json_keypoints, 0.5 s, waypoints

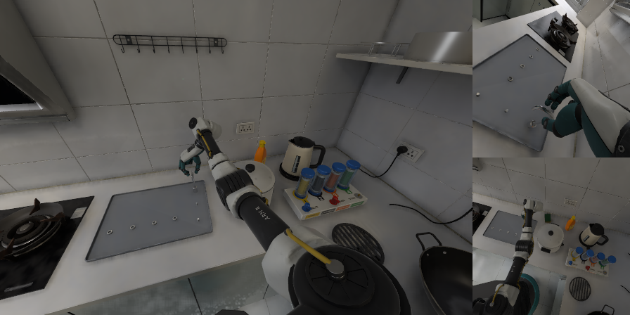R 626 -346 960, 0 0 -100, 49 87 0, 22, tips 15 28 124, 24 65 125, 6 66 125, -10 40 66, -21 39 59. Base. Head -45 34. Camera 73 -67 1466, 56 -59 -58, -71 -71 2
{"arm": {"points": [625.3, -346.4, 1079.9, 615.5, -364.7, 959.9, 636.1, -328.3, 959.9], "thumb": [14.8, 28.5, 124.3], "index": [24.0, 65.0, 125.5], "middle": [6.3, 65.5, 125.2], "ring": [-10.1, 40.1, 66.1], "little": [-21.4, 39.1, 59.3]}, "base": [0.0, 0.0, 0.000], "head": [-0.787, 0.591]}

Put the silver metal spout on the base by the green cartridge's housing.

{"arm": {"points": [625.7, -346.5, 1079.9, 618.3, -359.8, 959.9, 633.4, -333.1, 960.0], "thumb": [14.8, 34.5, 124.3], "index": [24.0, 60.0, 125.5], "middle": [6.3, 60.5, 125.2], "ring": [-10.4, 40.3, 66.0], "little": [-21.0, 39.1, 59.6]}, "base": [0.0, 0.1, 0.000], "head": [-0.786, 0.592]}
